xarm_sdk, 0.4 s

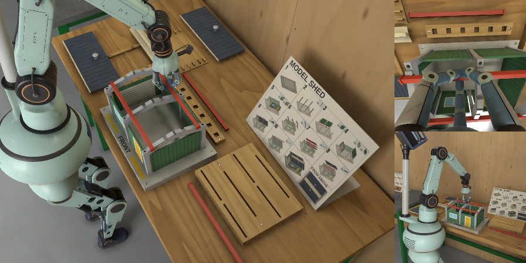R 370 -136 164, 8 -4 -100, -52 -85 -1, 5, tips 0 -8 144, 6 1 145, -16 8 146. Base. Camera -35 -1023 1218, 30 51 -81, 87 -50 0
arm.set_servo_cartesian([369.7, -135.7, 163.6, -179.5, -5.0, -31.6])
arm.set_gripper_position(30)
arm.move_thumb(0.0, -8.1, 143.9)
arm.move_index(5.5, 1.0, 144.8)
arm.move_middle(-15.9, 7.9, 146.0)
base.move(0.0, 0.0, 0.0)

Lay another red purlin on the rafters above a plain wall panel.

arm.set_servo_cartesian([373.1, -135.9, 158.6, -184.8, 3.5, -31.5])
arm.set_gripper_position(88)
arm.move_thumb(0.0, 9.1, 133.5)
arm.move_index(-20.4, -10.6, 123.8)
arm.move_middle(12.2, -8.0, 126.0)
base.move(0.0, -0.1, 0.0)
